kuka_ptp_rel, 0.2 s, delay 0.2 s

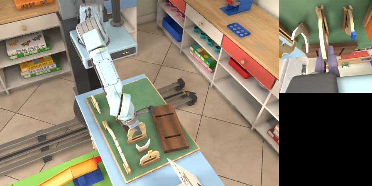R joints 18 64 20 56 -19 77 58, 733 -50 102, 0 34 -94, -100 -1 0, 5. Torso joints 519. Camera 1331 -326 1021, -61 29 -73, 43 90 0

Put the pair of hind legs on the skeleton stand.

PTP_REL {A1 -1.58, A2 -3.85, A3 0.15, A4 6.04, A5 2.54, A6 -4.82, A7 6.22}
GRIP(0.0)
